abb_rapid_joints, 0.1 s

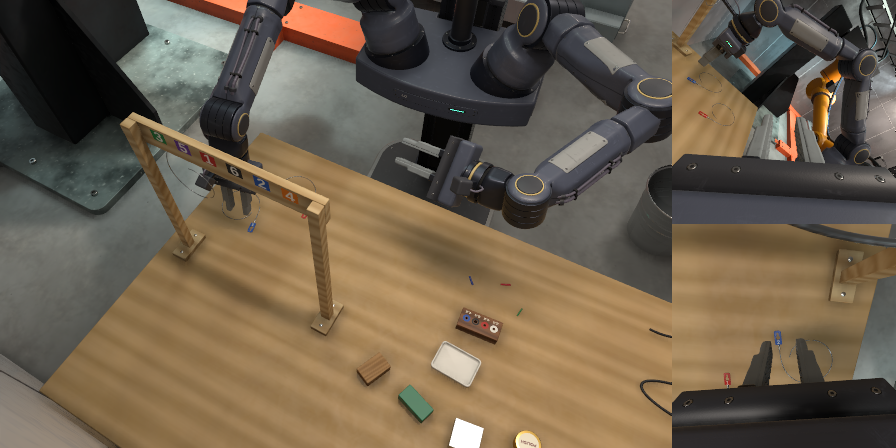R joints 5 55 0 56 -22 59 -2, 662 -278 89, 15 0 -99, 8 -100 1, 27. L joints 33 69 68 68 2 74 -43, 545 38 267, -24 -96 -14, -70 7 71, 25. Torso joints 501. Camera 1157 190 979, -50 -24 -83, -40 92 -3
T_ROB_R: MoveAbsJ [5.2,54.8,-0.2,56.4,-21.8,59.3,-1.8], vmax, fine, tool0;
T_ROB_R: g_MoveTo 27.2;
T_ROB_L: MoveAbsJ [33.5,69.2,68.4,68.0,2.2,74.2,-43.4], vmax, fine, tool0;
T_ROB_L: g_MoveTo 25.3;
Set_torso [501.3];

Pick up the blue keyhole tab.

T_ROB_R: MoveAbsJ [5.6,61.8,-0.3,50.2,-21.4,63.4,-3.1], vmax, fine, tool0;
